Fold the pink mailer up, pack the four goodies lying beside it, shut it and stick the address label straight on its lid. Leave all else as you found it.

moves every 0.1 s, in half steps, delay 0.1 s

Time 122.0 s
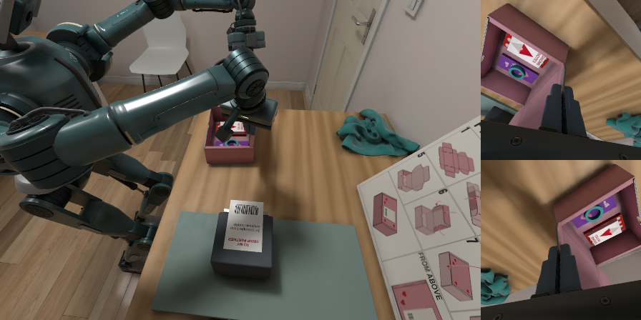C548 R503594362511591541409493541002e431551301 L504593430512591460590507542002e427546482

R479500512497552492500e468460475 L478502491504446493500
R478500513497558492500 L477504488503442495500e467458513
R479500516497558492500 L478504487503442495500e474464503
R481500520500560491500 L479504483501440494500e483470494
R482502522500564491500 L481504479501436494500e492476485
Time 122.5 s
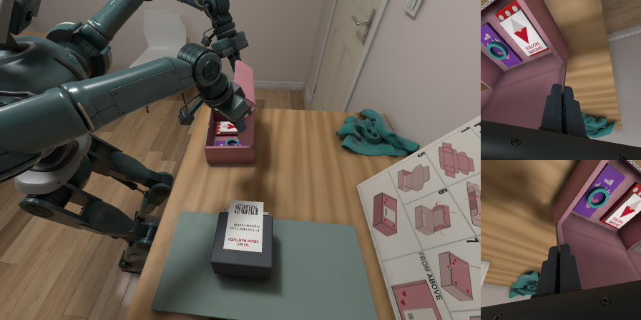C548 R496594366536590526442500581002e423539299 L498594426537589475557500582002e418535486

R484500523502562492500 L484506479499438493500e500480473
R487502522503558490500 L486506479497442492500e504482466
R485506521505552485500e493466546 L483508480496448487500e505486471
R482508518506542479500e498482530 L482512482496456480500e503488477
R479514512505532471500e500490518 L479518488495468473500e504496488
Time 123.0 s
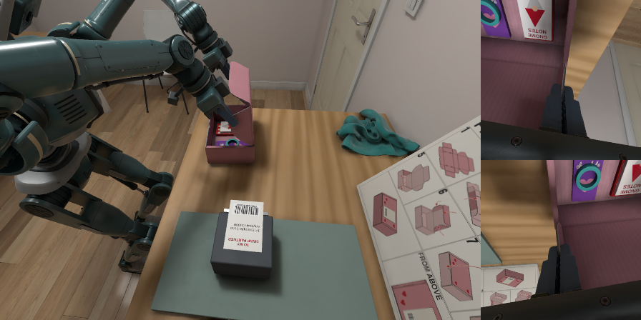C548 R492596372555584503492501600002e421528311 L493595421555583497506499600002e418530479

R476520508505522462500e504500509 L477524493497480465500e504502497
R477524506503510459500e512512504 L475528496498490459500e513518506
R479528503502502456500e522528500 L478532500501496458500e520528505
R481530502500500455500e531534509 L479534501502500456500
R482532500498498454500e535534524 L481536502503502457500
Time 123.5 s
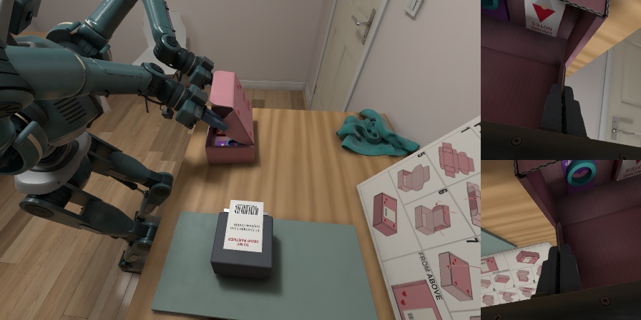C548 R486603373582558498505497600002e426533312 L487602419582557504493503600002e421535479

R487526500495494462500e530528529 L486530502504504464500
R488520501495494470518e524524528 L490524502505506471500
R490512502496496485500 L493516501
R490504502 L497506501502500496500
R473496500499500515500 L500502500
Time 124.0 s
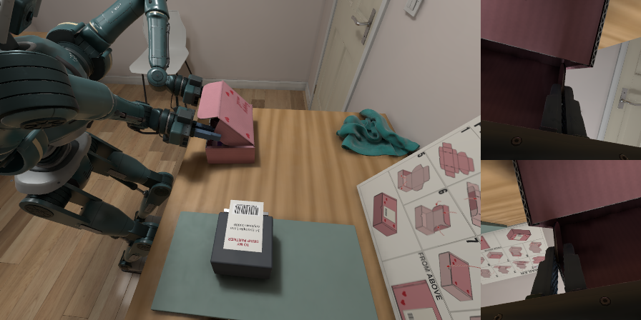C548 R482608373594534500500498600018e431538317 L484607420594534501498502600002e427541476

R455490496498498530506
R459484480494490535500
R472480462488480534510e443488400
R487472449482470531500e436520372
R499468448479462528508e434536376
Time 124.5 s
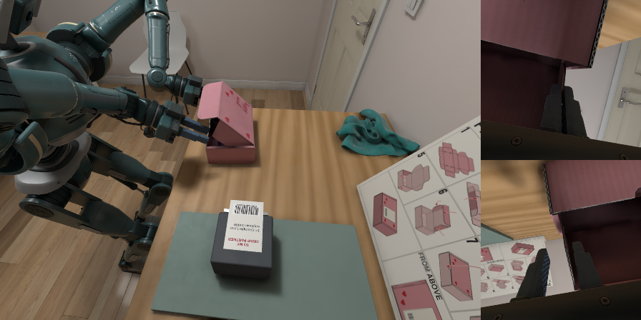C548 R473604367581559506489505599036e418535296 L484607419594534501498502600002e427541476

R507466463479456525500e441520417
R512466481479456525507e457498461
R513464493478456527500
R511462496478456527507
R510464498478454527500
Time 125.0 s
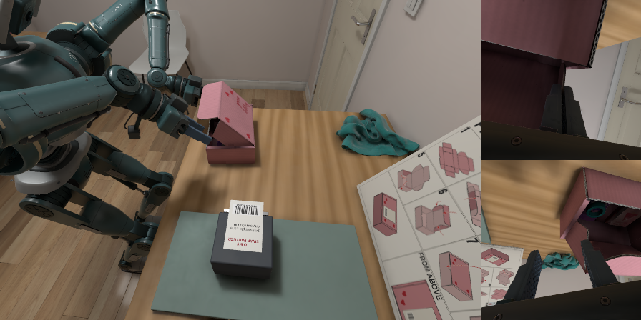C548 R475594360558579521448515584054e408536284 L484607419594534502498502600002e427541476

R509472504478454527506
R508478511480456526500
R507482517480456526506
R508486524479456525500
R509492531479456525506
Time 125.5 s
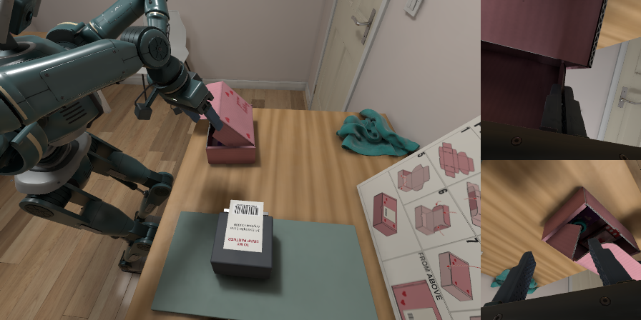C548 R478586363526594522415511551069e418536294 L484607419594534502498502600002e427541476

R508500538479456525500
R507504544479456525506
R506506546479456525500
R506508546479458525500
R505510547485470517500
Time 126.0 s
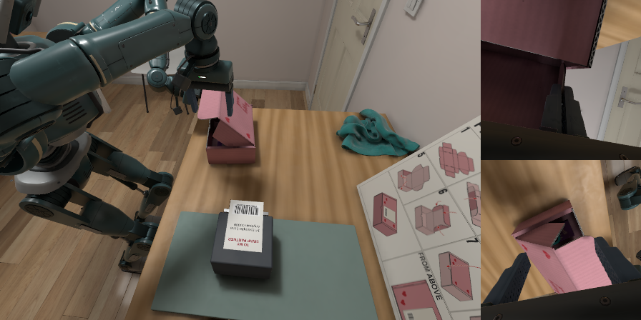C548 R480586374495600507401495511081e432539319 L484607419594534502498501600002e427541476

R505512545491482509500
R503508526
R501504507500498500503
hold
hold
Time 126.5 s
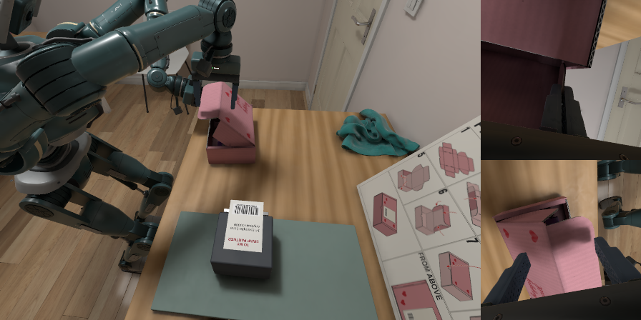C548 R480588381488599500401488499084e434541328 L484607419594534502498501600002e427541476

hold
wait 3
R503500499
hold
R502500501
hold
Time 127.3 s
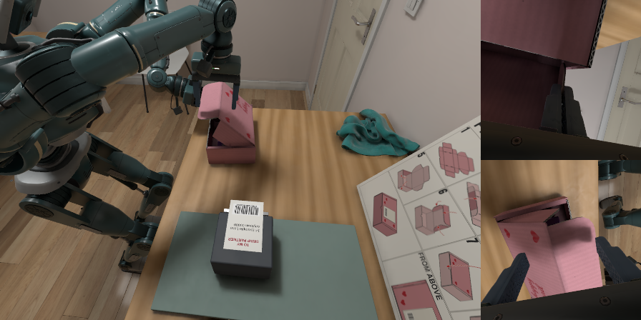C548 R481588381488599500401488499084e434541328 L484607419594534502498501600002e427541476

hold
R506528501
R513552502 L500502500500500500518
R509552500e509516500 L500500500
R504540500 L494500499501500503500
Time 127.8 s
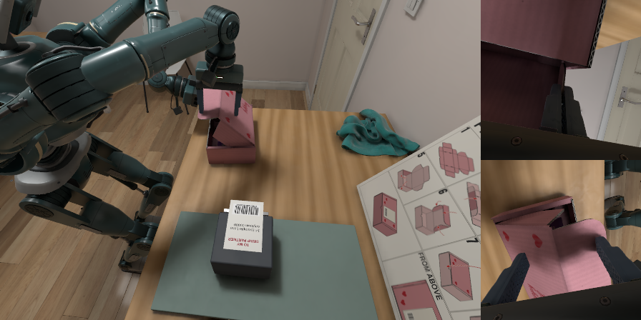C548 R482596381488599500401488499084e436544328 L484608420594534502498501600011e427541476

R500522500 L476494499500500513500
R501508498 L461490503499500524500
L456486512500498527500
L462484523499498524500
L476480544500500513500e455498567
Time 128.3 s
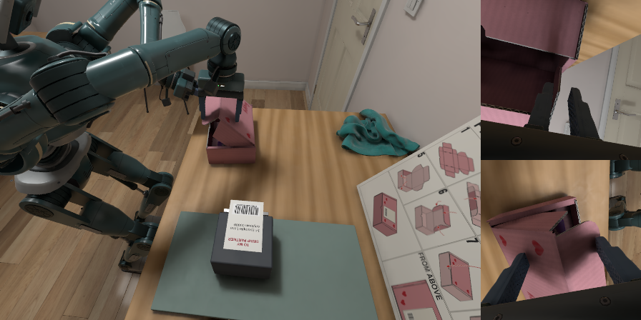C548 R482599381488599500401488499085e436545328 L474605422586551502497501600020e419535483

R502502501499500497500 L488474564500500504503e452530597
R504506500499500484500 L502464577e440548611
R506510501499500470489 L512454584500500500504e425544601
R507512499499500466500 L518446585e420548590
R509510500500500464478 L524450581496502503500
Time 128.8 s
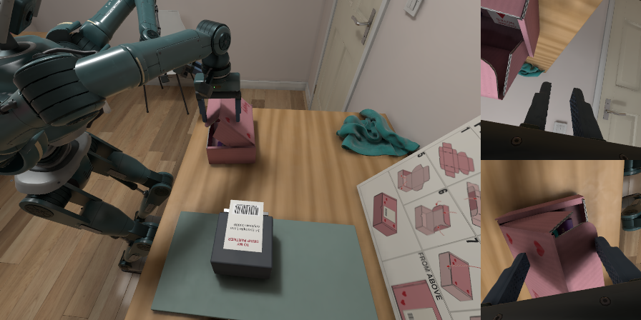C548 R483601381506600500400506499074e434541323 L475594443585553502497501600026e401546510

R511506501501498462500 L535468555480506513500
R509504500501498462490 L540486522463514520500
R509502500502500465490 L546494503453518523500
R509500500500502469490 L549498495450518524500
R509500500499502466490 L553500493451518527500
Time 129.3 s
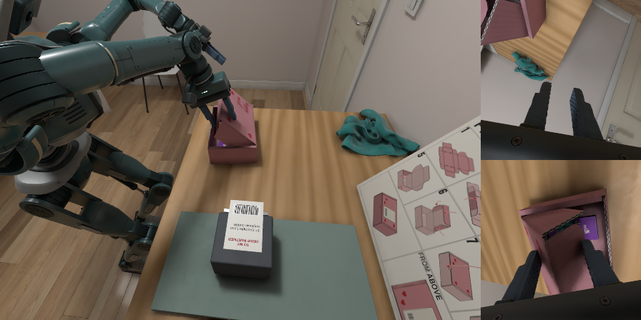C548 R486602381539592501408539499047e429535317 L486589450572563471506535593026e392555518

R504498500501500467490e480472499 L553500493451518527500
R502498501501498480490 L552500490450518524500
R500500500500500496490 L552502490450518524500
R500502500500500500500 L551502492452518525500
L549498491450518524500
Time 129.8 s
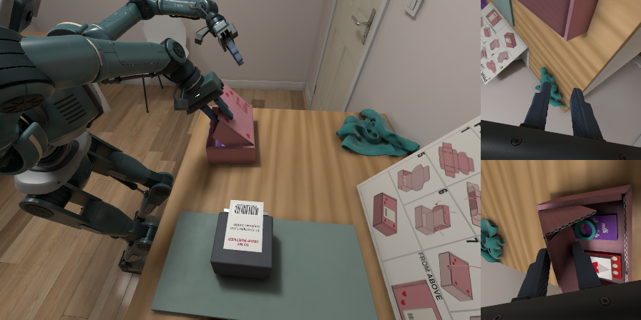C548 R486601381554584501416554499029e426531317 L501589448548555432506575566026e405563514

L552498490449518526500
L551500492452518525500
L546500492456514521500
L540498495464510518500
L523498498479506510500
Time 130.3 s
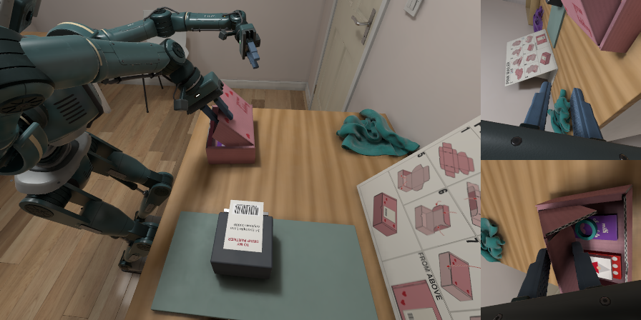C548 R486601381554584501416554499029e426531317 L514589446526528408494596528026e424575498

L507500499494502504500
L501500503
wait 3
L502500501
hold
L502500501
hold
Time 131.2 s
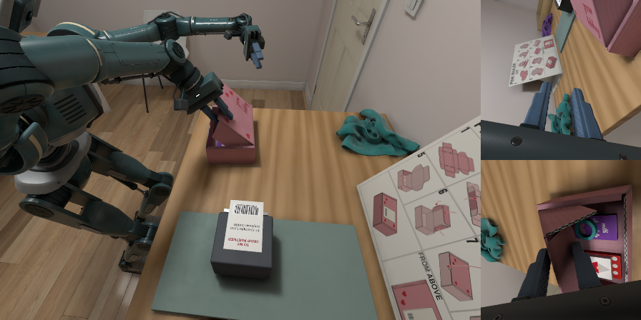C548 R486601381554584501416554499029e426531317 L515589446525526407493597525026e426576496

hold
R493512501498502490503
R487522500499502479500
R487528500499500470500
R488532501500500469500
R491534500500500469500
